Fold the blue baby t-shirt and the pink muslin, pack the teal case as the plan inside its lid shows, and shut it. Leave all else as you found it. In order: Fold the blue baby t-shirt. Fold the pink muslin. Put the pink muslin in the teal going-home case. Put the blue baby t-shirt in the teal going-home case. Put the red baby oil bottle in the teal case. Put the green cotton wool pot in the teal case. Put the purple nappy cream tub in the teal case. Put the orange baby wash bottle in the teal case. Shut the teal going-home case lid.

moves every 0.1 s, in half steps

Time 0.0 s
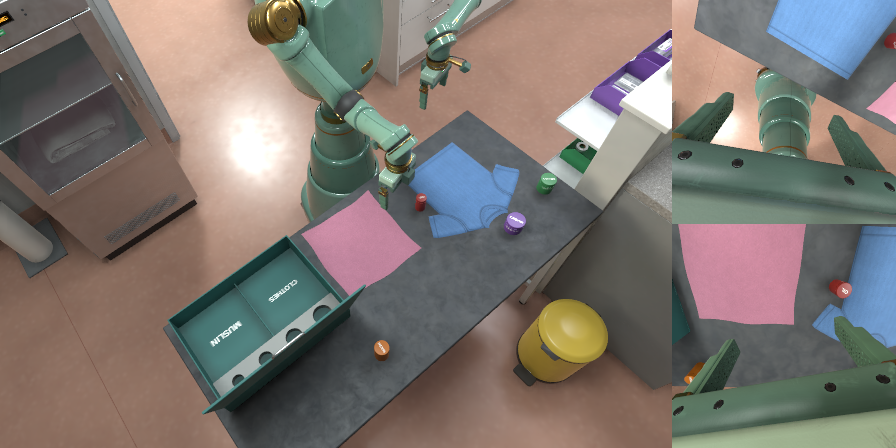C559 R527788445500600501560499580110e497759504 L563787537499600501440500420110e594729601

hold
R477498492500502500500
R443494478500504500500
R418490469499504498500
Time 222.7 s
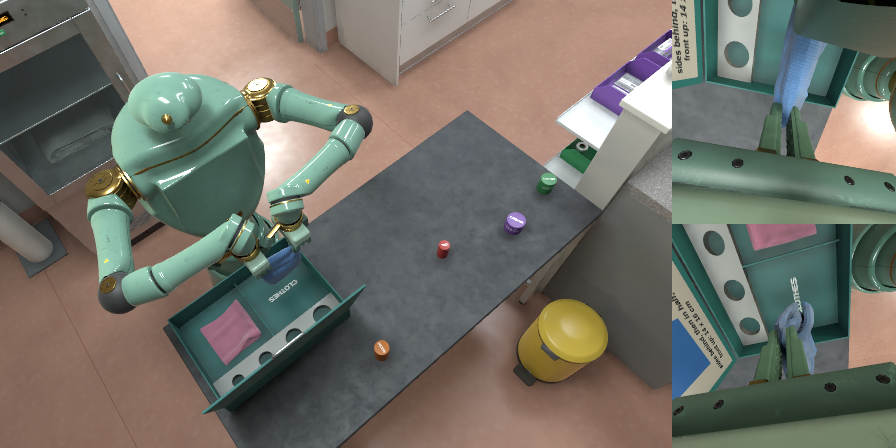C559 R436786386506600504439500579007e367742356 L457786403494600496439500579008e501734464

B500494499
hold
hold
hold
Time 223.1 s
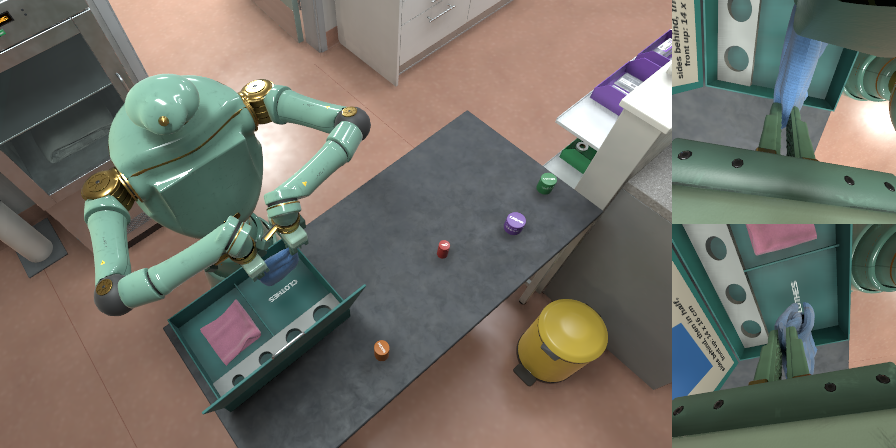C559 R434786385506600504439500579007e366742355 L456786402494600496439500579008e500734463

hold
hold
hold
hold
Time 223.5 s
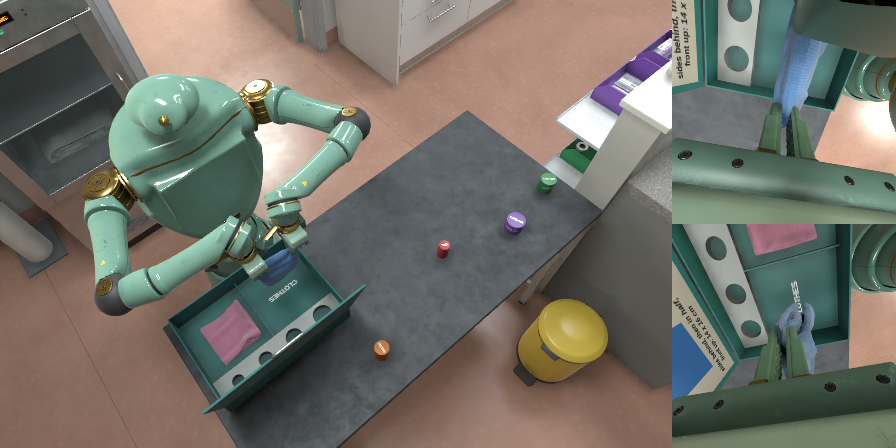C559 R434786385506600504439500579007e366742355 L456786402494600496439500579008e500734463

hold
R506502493497500497500 L506502493497500497500
R513504484493500494500 L513506484493500494500
R521508472488500492500 L519510473488498492500
R527512465485500489500 L525512466485498489500
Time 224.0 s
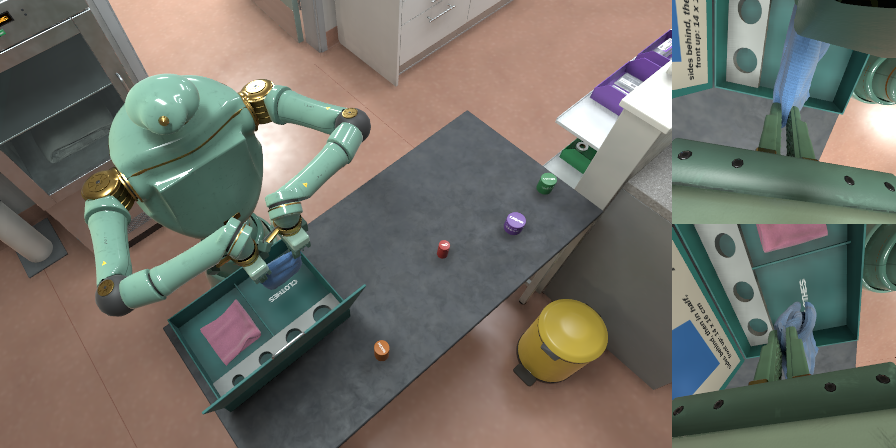C559 R437787382509600500439506579007e366743355 L458787399498600492439505579008e500735463

R528512462484500487500 L528512462484498487500
R528512462484500487500 L528512462484498487500
R529512462484498487500 L527514461484498487500
R528516464484498487500 L528516462484498487500
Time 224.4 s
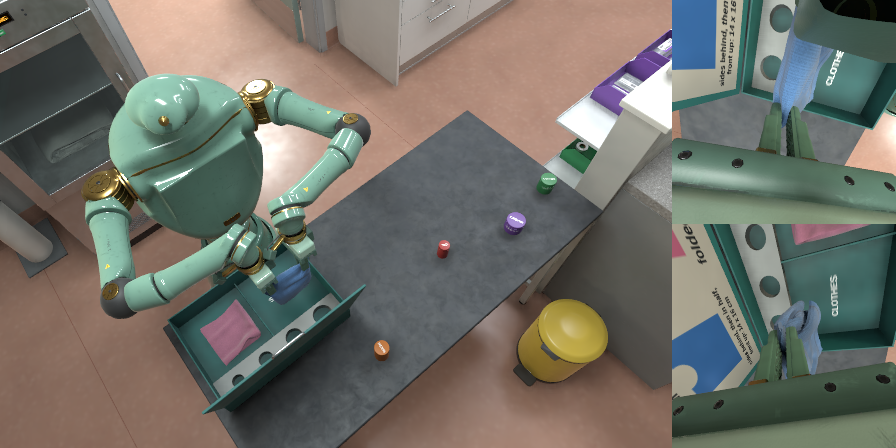C559 R443790374517598489440519577007e367747355 L464790390506598481439519577008e500739461

R527518467486500488500 L527518465485498489500
R524520468486500488500 L524522468485498489500
R523526471486500488500 L523526471486500488500
R521530472487500490500 L520530474487500490500
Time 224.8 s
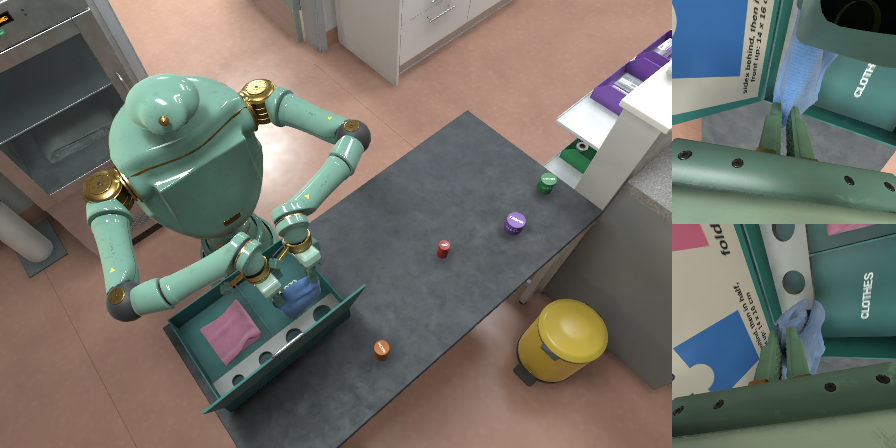C559 R449795367525595480441531575007e367753355 L469795383514595471440531574008e500744460

R520532474487500490500 L520532474488500492500
R520530476489500489500 L519532477488500492500
R516526482490500491500 L514526481491500493500
R510518487493502494500e500526504 L510516487493498494500
